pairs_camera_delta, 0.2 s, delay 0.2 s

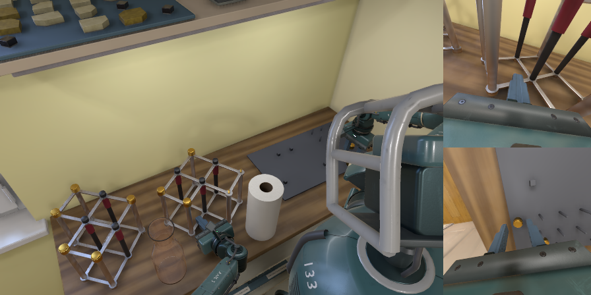R 491 27 1180, 1 73 68, -54 -57 62, 39. L -72 241 1027, -54 -33 77, 82 -40 40, 0. Base. Camera 906, -1 -73 -69

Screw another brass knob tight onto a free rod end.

R: position x=+9 y=+0 z=+7 rotation rx=+0.4 ry=-1.6 rz=-1.7 | L: position x=-1 y=+8 z=+4 rotation rx=-1.3 ry=+0.4 rz=-0.7 | base forward=+0 left=+0 turn_left=+0.0
